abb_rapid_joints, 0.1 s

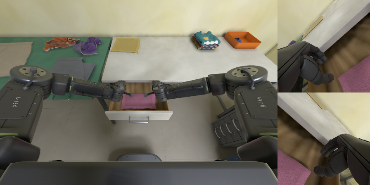R joints 81 30 -121 101 13 -62 111, 561 -103 764, 25 0 -97, 97 -1 25, 34, tips 13 16 104, 17 62 105, 4 63 105, -11 63 102, -23 65 92. L joints 82 30 -121 101 13 -62 111, 560 100 764, 25 0 -97, -97 0 -25, 34, tips 13 -16 104, 18 -62 105, 3 -62 105, -10 -63 102, -23 -64 92. Torso joints 671. Base. Head 0 54. Camera 127 0 1331, 58 0 -81, 0 -100 0
T_ROB_R: MoveAbsJ [81.5,30.4,-121.1,101.3,13.0,-62.0,111.1], vmax, fine, tool0;
T_ROB_R: g_MoveTo 33.7;
T_ROB_R: Set_thumb [12.6,16.2,104.5];
T_ROB_R: Set_index [17.4,62.4,105.3];
T_ROB_R: Set_middle [3.5,62.6,104.7];
T_ROB_R: Set_ring [-10.7,62.9,102.2];
T_ROB_R: Set_little [-23.2,64.9,91.9];
T_ROB_L: MoveAbsJ [81.8,30.0,-121.5,101.3,13.2,-61.8,111.1], vmax, fine, tool0;
T_ROB_L: g_MoveTo 33.8;
T_ROB_L: Set_thumb [12.7,-16.0,104.5];
T_ROB_L: Set_index [17.9,-62.4,105.2];
T_ROB_L: Set_middle [3.4,-62.3,104.9];
T_ROB_L: Set_ring [-10.3,-62.9,101.9];
T_ROB_L: Set_little [-23.2,-64.4,91.9];
Set_torso [671.4];
Set_base [0.0,0.0,0.0];
Set_head [-0.1,54.3];

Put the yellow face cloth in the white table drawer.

T_ROB_R: MoveAbsJ [84.9,31.8,-120.4,105.4,15.4,-64.1,109.6], vmax, fine, tool0;
T_ROB_R: Set_thumb [12.7,16.0,104.4];
T_ROB_R: Set_index [17.4,62.7,105.1];
T_ROB_R: Set_middle [3.1,63.4,104.6];
T_ROB_R: Set_ring [-10.4,62.7,102.1];
T_ROB_R: Set_little [-23.1,65.0,91.9];
T_ROB_L: MoveAbsJ [85.3,31.7,-120.8,105.4,15.4,-63.6,109.6], vmax, fine, tool0;
T_ROB_L: g_MoveTo 33.6;
T_ROB_L: Set_thumb [12.8,-15.2,104.3];
T_ROB_L: Set_index [17.9,-62.2,105.1];
T_ROB_L: Set_middle [3.4,-62.2,105.0];
T_ROB_L: Set_ring [-10.3,-63.0,101.9];
T_ROB_L: Set_little [-23.0,-64.1,91.8];
Set_base [0.1,0.0,0.0];
